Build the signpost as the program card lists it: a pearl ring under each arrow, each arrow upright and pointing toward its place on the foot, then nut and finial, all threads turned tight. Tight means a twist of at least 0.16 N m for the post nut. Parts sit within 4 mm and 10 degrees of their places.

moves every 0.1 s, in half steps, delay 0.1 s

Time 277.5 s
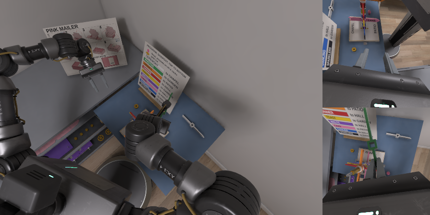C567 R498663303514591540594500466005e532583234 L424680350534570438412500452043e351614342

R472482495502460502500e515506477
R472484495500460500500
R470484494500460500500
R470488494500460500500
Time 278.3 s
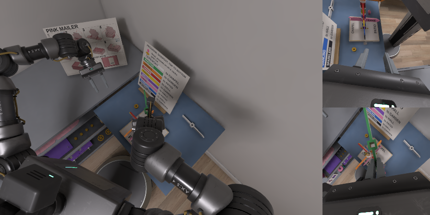C567 R486657301490590541597501523005e539587229 L424680350534570438412500452043e351614342

R470498490500460500500e510508499
R470500490500460500500
R472500491502460500500
R474504491500462500500
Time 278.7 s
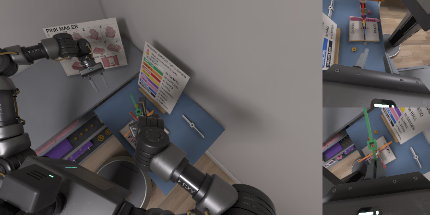C567 R480656299479590537587500549005e541589229 L424680350534570438412500452043e351614342

R476506491500466500500
R480504495500474500500
R484502495500480502500
hold
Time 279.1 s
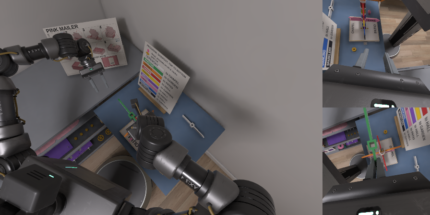C567 R475657297471590532574500567005e543591231 L424680350534570438412500452043e351614342

hold
hold
R518502505
R536504510
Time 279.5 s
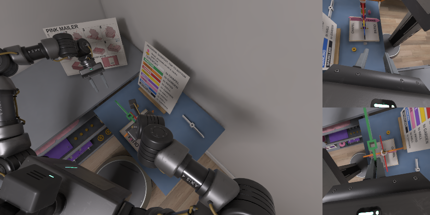C567 R475658297470590531572501569005e544591231 L424680350534570438412500452043e351614342

R543508512
R540510510
R524516505500500498500e508506496
R508522502e504504502
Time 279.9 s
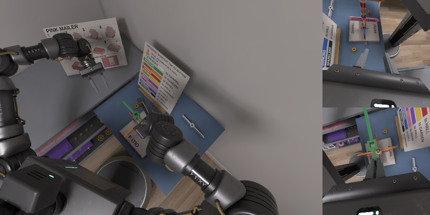C567 R483659300469590531572501569005e547594230 L424680350534570438412500452043e351614342

R498526500e504506506
R498526500e506510508
R500522500e506508506
R502516500e504506506
